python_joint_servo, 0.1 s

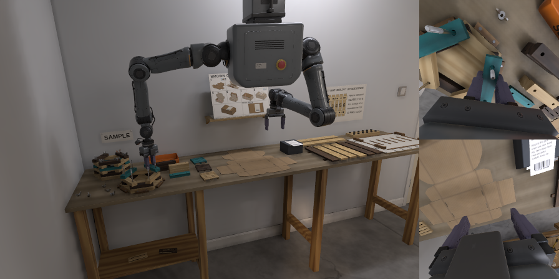R joints -25 8 -15 134 2 -108 15, 263 -184 230, 0 0 -100, 0 -100 0, 94. L joints 9 86 -72 89 -27 -3 -53, 184 598 83, 0 0 -100, 60 -80 0, 29. Torso joints 772. Base. Camera -1219 447 620, 95 -14 -28, -15 -99 -5
right.servo_j([-0.437, 0.143, -0.266, 2.342, 0.042, -1.884, 0.261])
right.gripper.move(0.094)
left.servo_j([0.159, 1.503, -1.264, 1.547, -0.468, -0.047, -0.933])
left.gripper.move(0.029)
torso.move(0.772)
base.move(0.000, 0.000, 0.000)

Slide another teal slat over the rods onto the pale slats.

left.servo_j([0.155, 1.469, -1.266, 1.508, -0.461, -0.049, -0.945])
left.gripper.move(0.020)
